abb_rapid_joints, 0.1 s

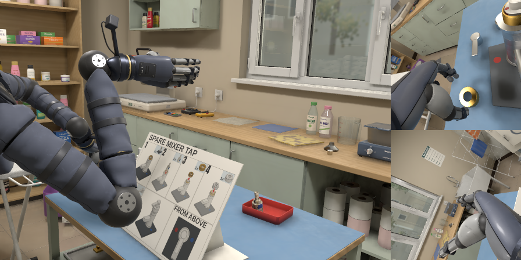R joints 46 16 -21 142 -3 -96 127, 521 -142 503, 79 60 10, 61 -78 -17, 96, tips 15 -12 123, 21 106 124, 4 106 125, -13 107 122, -28 104 102. L joints 73 64 -104 128 31 -88 117, 435 308 66, 0 0 -100, -74 -68 0, 66, tips 15 -7 124, 24 -87 126, 6 -88 125, -10 -41 66, -21 -39 60. Torso joints 736. Base. Camera 81 -1023 527, 49 85 -21, 87 -49 3
T_ROB_R: MoveAbsJ [45.6,16.2,-21.0,141.7,-2.8,-95.7,127.1], vmax, fine, tool0;
T_ROB_R: g_MoveTo 96.0;
T_ROB_R: Set_thumb [14.9,-12.1,123.1];
T_ROB_R: Set_index [21.1,105.6,124.2];
T_ROB_R: Set_middle [3.9,106.3,125.3];
T_ROB_R: Set_ring [-12.5,106.7,121.6];
T_ROB_R: Set_little [-28.1,104.4,102.2];
T_ROB_L: MoveAbsJ [72.7,64.0,-103.6,127.6,30.9,-87.9,117.3], vmax, fine, tool0;
T_ROB_L: g_MoveTo 65.8;
T_ROB_L: Set_thumb [14.8,-6.8,124.3];
T_ROB_L: Set_index [23.5,-87.4,125.6];
T_ROB_L: Set_middle [6.1,-87.6,125.3];
T_ROB_L: Set_ring [-10.0,-40.7,66.0];
T_ROB_L: Set_little [-21.3,-39.1,59.6];
Set_torso [736.1];
Set_base [0.0,0.0,0.0];

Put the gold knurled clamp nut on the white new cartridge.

T_ROB_L: MoveAbsJ [72.0,63.8,-103.8,127.2,30.2,-87.6,117.7], vmax, fine, tool0;
T_ROB_L: g_MoveTo 65.4;
T_ROB_L: Set_thumb [14.8,-7.3,124.3];
T_ROB_L: Set_index [23.5,-87.2,125.7];
T_ROB_L: Set_middle [6.3,-88.2,125.2];
T_ROB_L: Set_ring [-10.1,-40.1,65.7];
T_ROB_L: Set_little [-21.2,-38.9,59.0];
